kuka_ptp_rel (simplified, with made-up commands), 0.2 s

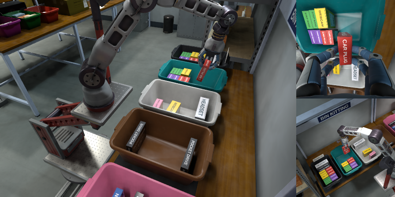R joints -30 32 78 4 77 29, 774 309 245, -14 0 -99, 99 -1 -14, 28, tips 18 -23 146, 18 21 146, -18 21 146, -18 -23 146. Torso joints 448. Base. Camera 836 -614 731, -31 70 -64, 92 40 0

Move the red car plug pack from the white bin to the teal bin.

PTP_REL {A1 -0.13, A2 0.75, A3 0.01, A4 0.17, A5 -0.49, A6 0.01}
GRIP(13.4)
